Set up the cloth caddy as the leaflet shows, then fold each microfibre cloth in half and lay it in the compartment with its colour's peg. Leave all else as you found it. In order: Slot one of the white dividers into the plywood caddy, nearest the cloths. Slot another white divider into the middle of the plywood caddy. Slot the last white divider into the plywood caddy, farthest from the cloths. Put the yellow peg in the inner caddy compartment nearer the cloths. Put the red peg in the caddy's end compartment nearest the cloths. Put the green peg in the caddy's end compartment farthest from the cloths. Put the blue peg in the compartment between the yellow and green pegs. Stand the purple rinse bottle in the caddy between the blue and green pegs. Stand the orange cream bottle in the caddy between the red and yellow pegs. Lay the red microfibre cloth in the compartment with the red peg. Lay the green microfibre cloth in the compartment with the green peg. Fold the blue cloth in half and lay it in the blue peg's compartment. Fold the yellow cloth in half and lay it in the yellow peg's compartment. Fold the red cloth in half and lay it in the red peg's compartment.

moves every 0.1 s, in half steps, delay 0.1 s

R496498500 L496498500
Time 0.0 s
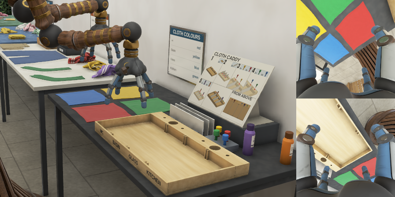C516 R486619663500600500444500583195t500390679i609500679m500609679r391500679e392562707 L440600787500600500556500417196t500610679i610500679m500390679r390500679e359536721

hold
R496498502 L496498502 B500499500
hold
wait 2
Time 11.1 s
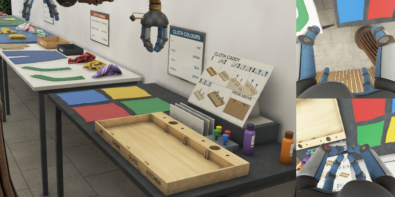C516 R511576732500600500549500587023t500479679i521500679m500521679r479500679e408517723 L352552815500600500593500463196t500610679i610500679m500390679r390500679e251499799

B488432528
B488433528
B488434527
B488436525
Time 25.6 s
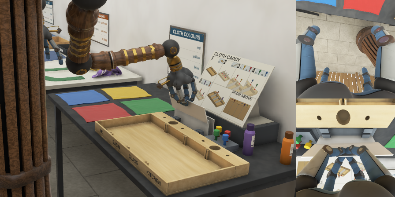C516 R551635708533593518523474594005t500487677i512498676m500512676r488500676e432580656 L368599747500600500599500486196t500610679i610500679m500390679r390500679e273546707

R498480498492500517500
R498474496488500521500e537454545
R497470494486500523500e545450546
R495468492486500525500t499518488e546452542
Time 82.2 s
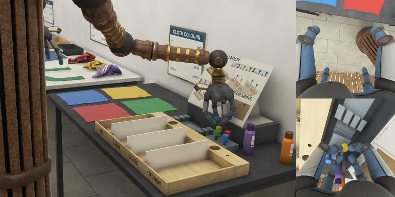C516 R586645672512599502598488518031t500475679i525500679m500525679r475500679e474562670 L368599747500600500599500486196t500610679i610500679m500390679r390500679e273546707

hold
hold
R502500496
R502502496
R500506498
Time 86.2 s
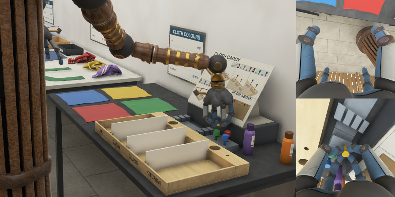C516 R586650672512599503598488518021t500480679i520500678m500521679r480500678e475564669 L368599747500600500599500486196t500610679i610500679m500390679r390500679e273546707

R502488496
R500488498
R500488498
R500488498
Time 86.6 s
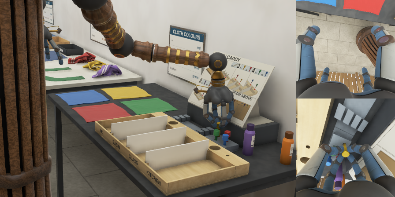C516 R586648672512599503598488518021t500480679i520500678m500521679r480500678e475563670 L368599747500600500599500486196t500610679i610500679m500390679r390500679e273546707

R502488498
R502490498
R500494496
Rr514501492
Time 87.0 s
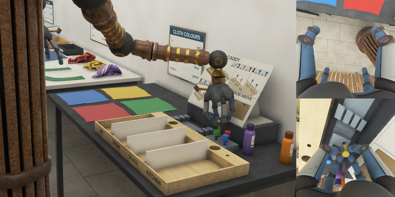C516 R586646672512599503598488518021t500480679i520500678m500520679r480500678e474562670 L368599747500600500599500486196t500610679i610500679m500390679r390500679e273546707

hold
Rt500511494i484500491m500483491r515501492
hold
R502496498
R500488498
R500476496
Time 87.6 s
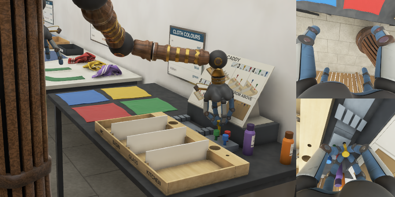C516 R586645672512599503598488518021t500480678i520500678m500521679r480500678e474562670 L368599747500600500599500486196t500610679i610500679m500390679r390500679e273546707

R498464496
R492454497e495478515
R484450498e485476515
R468460503i483500490m500482490r516500491e471484513
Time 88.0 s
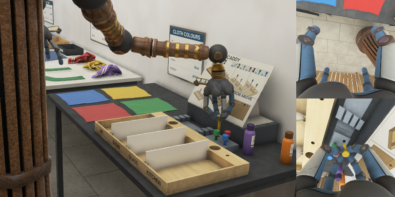C516 R585638671512599503598488518021t500480678i520500678m500521679r480500678e473559672 L368599747500600500599500486196t500610679i610500679m500390679r390500679e273546707

R452482507t500513493i481500489m500480489r518500490
R442498508t500514492i479500488m500478487r520500488
R441500510
R441500510
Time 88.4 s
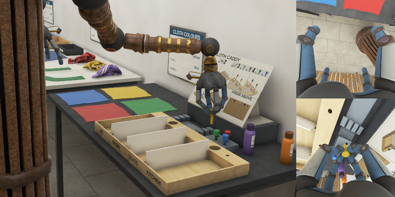C516 R575633673512599503597487518020t500480678i520500678m500520679r480500678e463558674 L368599747500600500599500486196t500610679i610500679m500390679r390500679e273546707

R441500510e446498501
R441500510e446494501
R439500512e446496499
R439502510
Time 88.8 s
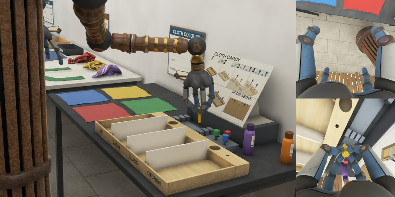C516 R562633676512599503597487518020t500481678i520500678m500520678r480500678e449558674 L368599747500600500599500486196t500610679i610500679m500390679r390500679e273546707

R441500510
R448508507
R464520505
R480526502
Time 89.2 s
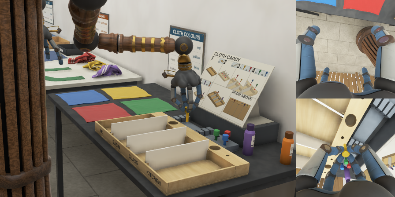C516 R548634679512599503597487518020t500481678i520500678m500520678r480500678e436559672 L368599747500600500599500486196t500610679i610500679m500390679r390500679e273546707

R494522499500500502500
R500512498
hold
hold
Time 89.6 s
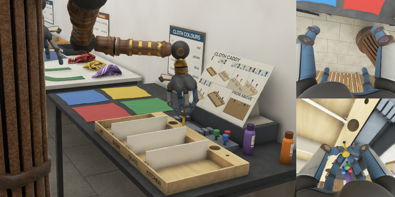C516 R546638679512599503598488518020t500481678i520500678m500520678r480500678e434561671 L368599747500600500599500486196t500610679i610500679m500390679r390500679e273546708

hold
hold
R502500498
R502504498500500502500
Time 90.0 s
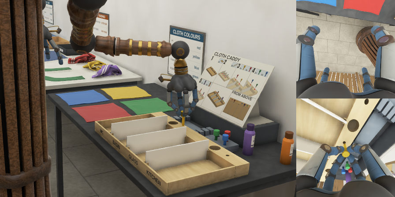C516 R546638680512599503598488518020t500481678i520500678m500520678r480500678e434561671 L368599747500600500599500486196t500610679i610500679m500390679r390500679e273546707

R500506496
R500506496500500502500
R500508498498500504500
R500510498
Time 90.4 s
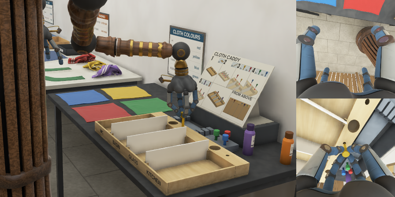C516 R546640680510599502598490518020t500481678i520500678m500520678r480500678e435561671 L368599747500600500599500486196t500610679i610500679m500390679r390500679e273546707

R500510498
R500510498
R500508496e502498502
R500508496m501479488
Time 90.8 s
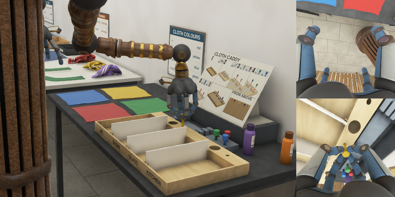C516 R545642680509600502598491518020t500481678i520500678m500520678r480500678e436562671 L368599747500600500599500486196t500610679i610500679m500390679r390500679e273546707

R500510498
R502510498
R502510498
R500510498
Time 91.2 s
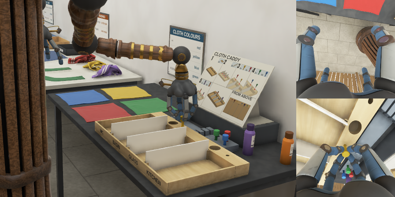C516 R545645680509600502598491518020t500481678i520500678m500520678r480500678e436562671 L368599747500600500599500486196t500610679i610500679m500390679r390500679e273546707

R500508498
R500508498
R502510496
R502510496
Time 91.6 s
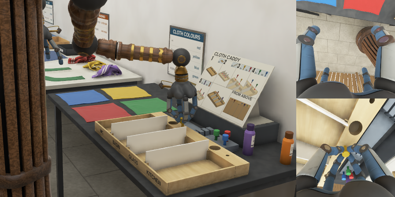C516 R545647680509600502598491518020t500481678i520500678m500520678r480500678e437563670 L368599747500600500599500486196t500610679i610500679m500390679r390500679e273546707

R500510498
R500508498
R500508496
R500510496
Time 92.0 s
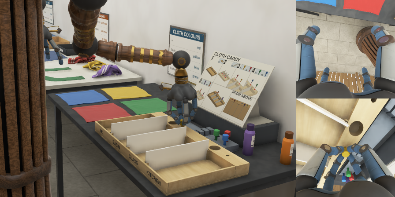C516 R546649680509600502598491518020t500481678i520500678m500520678r480500678e437564669 L368599747500600500599500486196t500610679i610500679m500390679r390500679e273546707

R500510498
R502510498
R502510498
R500508498
